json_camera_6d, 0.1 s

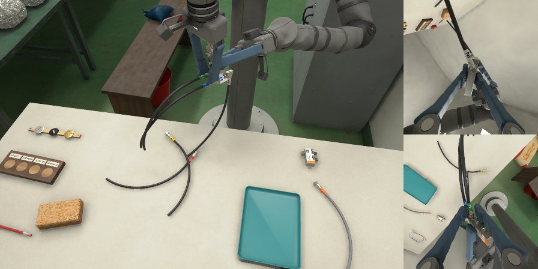R 16 -151 725, 7 59 80, -65 -59 49, 21. L 42 -182 742, -77 44 -47, 57 14 -81, 16. Camera 753, -4 -62 -78
{"right": {"position": [0.016, -0.151, 0.725], "rotation": [-0.760, 0.553, -0.340, -0.645, -0.586, 0.490], "gripper": 0.021}, "left": {"position": [0.042, -0.182, 0.742], "rotation": [0.286, 0.889, 0.358, 0.573, 0.141, -0.808], "gripper": 0.016}}

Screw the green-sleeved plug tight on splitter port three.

{"right": {"position": [0.015, -0.151, 0.726], "rotation": [-0.760, 0.554, -0.339, -0.645, -0.586, 0.490], "gripper": 0.021}, "left": {"position": [0.049, -0.178, 0.735], "rotation": [-0.168, 0.577, 0.799, 0.621, 0.691, -0.369], "gripper": 0.000}}
